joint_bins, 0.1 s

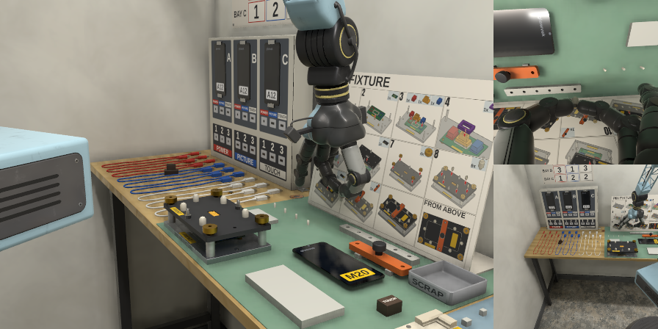R joints 14 39 0 110 -5 21 -65, 709 -176 84, 16 -7 -98, 58 81 3, 4, tips 0 -15 159, 30 107 170, 0 12 161, -30 107 171. Torso joints 515. Base. Camera -136 -481 350, 83 51 -23, 52 -85 0

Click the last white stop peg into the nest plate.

115 126 116 132 134 130 151 0 128 128 128 128 127 129 128 128 128 128 125 129 127 128 128 128
